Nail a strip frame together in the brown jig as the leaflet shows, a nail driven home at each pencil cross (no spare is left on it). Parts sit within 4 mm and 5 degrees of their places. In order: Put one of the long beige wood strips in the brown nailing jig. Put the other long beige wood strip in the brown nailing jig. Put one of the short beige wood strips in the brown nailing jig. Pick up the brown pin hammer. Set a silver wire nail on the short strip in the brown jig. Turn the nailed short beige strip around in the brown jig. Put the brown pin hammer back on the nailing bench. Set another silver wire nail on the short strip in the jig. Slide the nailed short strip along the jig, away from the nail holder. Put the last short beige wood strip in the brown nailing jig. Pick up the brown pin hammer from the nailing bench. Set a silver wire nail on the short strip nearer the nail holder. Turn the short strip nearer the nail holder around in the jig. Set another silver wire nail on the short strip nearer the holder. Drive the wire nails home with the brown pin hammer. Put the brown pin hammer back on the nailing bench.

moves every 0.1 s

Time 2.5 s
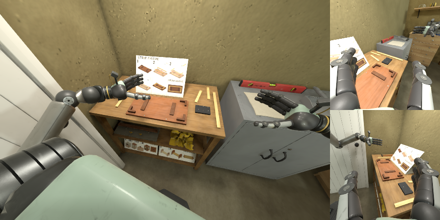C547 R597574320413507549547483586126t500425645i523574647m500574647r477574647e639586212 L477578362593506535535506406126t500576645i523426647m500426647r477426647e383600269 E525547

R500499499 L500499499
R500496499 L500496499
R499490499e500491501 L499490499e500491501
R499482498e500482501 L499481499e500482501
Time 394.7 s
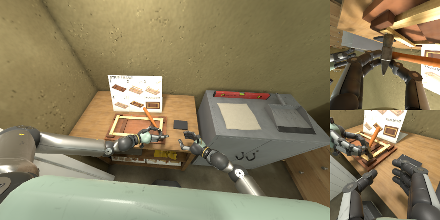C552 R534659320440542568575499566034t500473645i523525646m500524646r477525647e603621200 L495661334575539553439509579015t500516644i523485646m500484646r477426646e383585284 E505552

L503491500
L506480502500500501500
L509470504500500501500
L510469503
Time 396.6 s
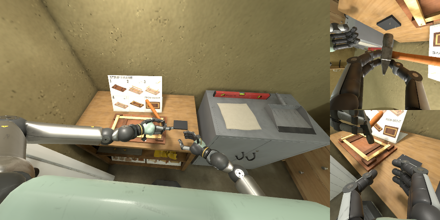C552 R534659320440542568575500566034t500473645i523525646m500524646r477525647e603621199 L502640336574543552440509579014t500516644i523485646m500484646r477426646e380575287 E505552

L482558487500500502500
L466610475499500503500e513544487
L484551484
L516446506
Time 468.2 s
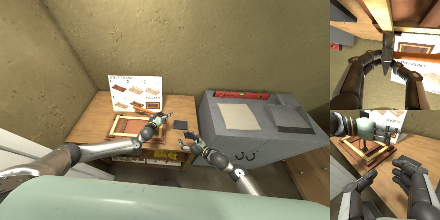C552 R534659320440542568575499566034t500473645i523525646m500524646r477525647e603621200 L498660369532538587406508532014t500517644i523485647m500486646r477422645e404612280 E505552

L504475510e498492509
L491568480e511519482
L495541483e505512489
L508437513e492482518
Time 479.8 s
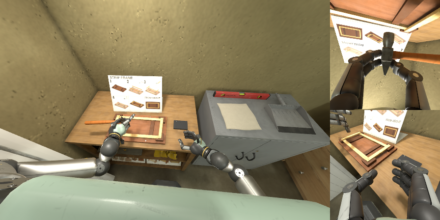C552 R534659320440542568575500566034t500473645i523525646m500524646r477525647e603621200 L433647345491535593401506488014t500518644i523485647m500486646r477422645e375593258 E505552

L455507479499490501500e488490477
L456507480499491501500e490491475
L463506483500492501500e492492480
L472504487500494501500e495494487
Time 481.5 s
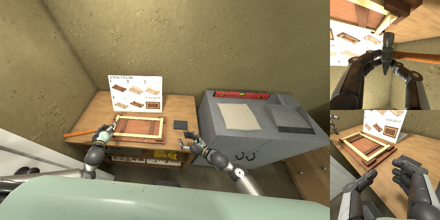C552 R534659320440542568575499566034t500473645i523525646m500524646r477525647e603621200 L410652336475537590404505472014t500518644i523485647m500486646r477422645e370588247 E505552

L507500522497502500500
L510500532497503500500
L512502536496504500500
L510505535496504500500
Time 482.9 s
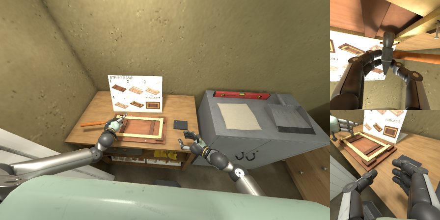C552 R534659320440542568575500566034t500473645i523525646m500524646r477525647e603621200 L416664358483544588402504479014t500518644i523485647m500486646r477422645e374593255 E505552

hold
L500497499
hold
L500498499
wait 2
L499498498
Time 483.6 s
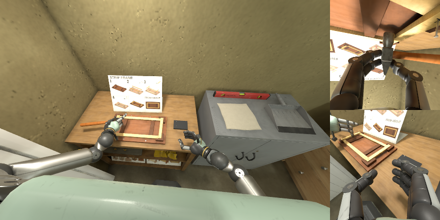C552 R534659320440542568575500566034t500473645i523525646m500524646r477525647e603621200 L416664358483544588402504479014t500518644i523485647m500486646r477422645e374593255 E505552

L497498499
L496498499
L496498499
L496498499
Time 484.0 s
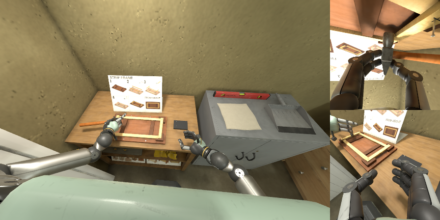C552 R534659320440542568575500566034t500473645i523525646m500524646r477525647e603621200 L414664358483544588402504479014t500518644i523485647m500486646r477422645e373592254 E505552

L496498499
hold
hold
hold
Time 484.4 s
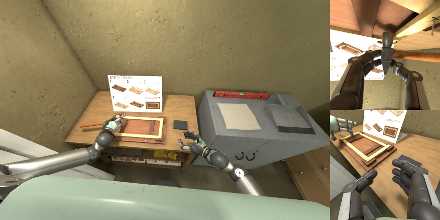C552 R534659320440542568575500566034t500473645i523525646m500524646r477525647e603621200 L413663358483544588402504479014t500517644i523485647m500486646r477422645e372591254 E505552

L503495499
L506489498
L505478496501500501500
L500470492502499501500
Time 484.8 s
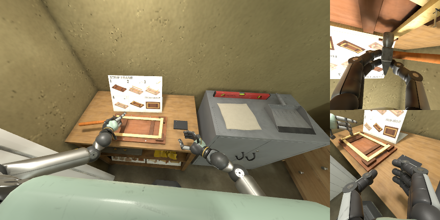C552 R534659320440542568575500566034t500473645i523525646m500524646r477525647e603621199 L415659357483544588402504479014t500517644i523485647m500486646r477422645e372590254 E505552

L494477480503498502500
L489489469505497503500
L486497463506496504500
L486500464506496504500e502507489
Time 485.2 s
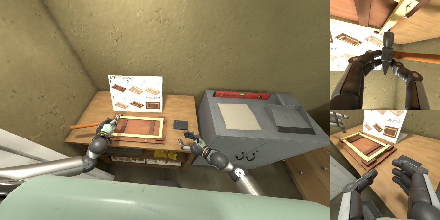C552 R534659320440542568575500566034t500473645i523525646m500524646r477525647e603621200 L410653346478538590403502475014t500517644i523485647m500486646r477422645e370587249 E505552

L490506472505497503500
L495510482503498502500
L499510491
L501508496501499501500
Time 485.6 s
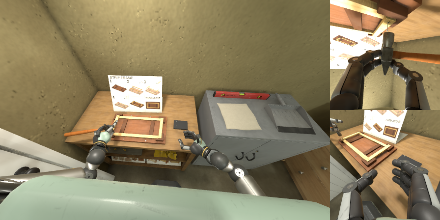C552 R534659320440542568575500566034t500473645i523525646m500524646r477525647e603621200 L407657338474534591404501472014t500517644i523485647m500486646r477422645e371591247 E505552

L501503498
hold
hold
hold
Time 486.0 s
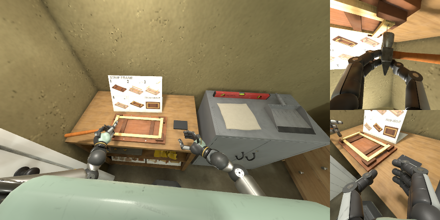C552 R534659320440542568575500566034t500473645i523525646m500524646r477525647e603621200 L407658338473532591404501472014t500517644i523485647m500486646r477422645e372592247 E505552

L500500499498500500500
L500500499496500499500
L500500499495500499500
L501499499494500499500
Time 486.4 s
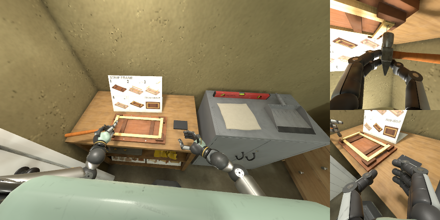C552 R534659320440542568575500566034t500473645i523525646m500524646r477525647e603621200 L407658338474538589404501472014t500517644i523485647m500486646r477422645e371590247 E505552

L501500499494500499500
L501500499495500499500
L500500498495500499500
L500499498495500499500
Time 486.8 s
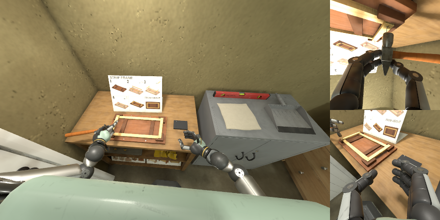C552 R534659320440542568575500566034t500473645i523525646m500524646r477525647e603621200 L407658338474544586404500471014t500517644i523485647m500486646r477422645e369586248 E505552

hold
hold
L501500498
hold
L501498499
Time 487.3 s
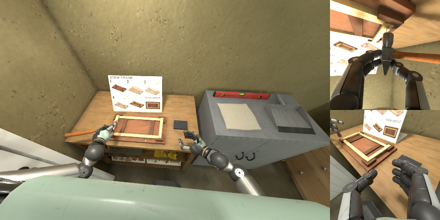C552 R534659320440542568575500566034t500473645i523525646m500524646r477525647e603621200 L407658338475545585404500471014t500517644i523485647m500486646r477422645e368584248 E505552

L500488502500500500500
L498474506502499500500
L497460511503498500500
L497455512503497500500
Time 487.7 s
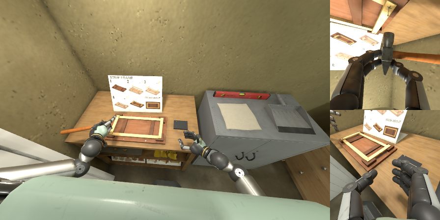C552 R534659320440542568575499566034t500473645i523525646m500524646r477525647e603621200 L406646341473544586405502469014t500517644i523485647m500486646r477422645e366580249 E505552

L498460510503498500500
L499472507503499500500
L500483504502499500500
hold
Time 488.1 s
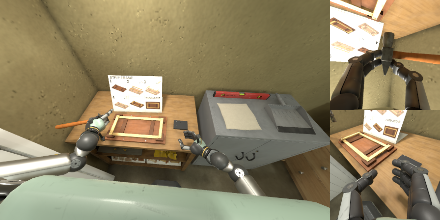C552 R534659320440542568575500566034t500473645i523525646m500524646r477525647e603621200 L405636344472541587405503468014t500517644i523485647m500486646r477422645e364574250 E505552

hold
hold
hold
L504554481
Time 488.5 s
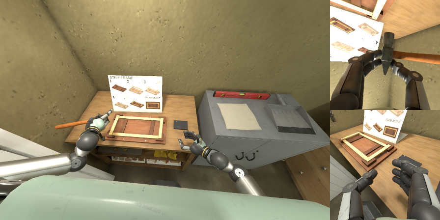C552 R534659320440542568575500566034t500473645i523525646m500524646r477525647e603621200 L405638344472540587405504468014t500517644i523485647m500486646r477422645e364574250 E505552

L508606464e530571489
L506555478e516536495
L498448514e486467508
L495435523
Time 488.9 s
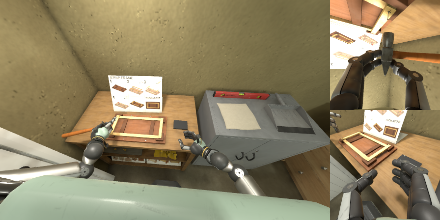C552 R534659320440542568575499566034t500473645i523525646m500524646r477525647e603621200 L405645342471540587406503467014t500518644i523485647m500487646r477422645e368584249 E505552

L501509498
L507580472
L504528485
L498436515
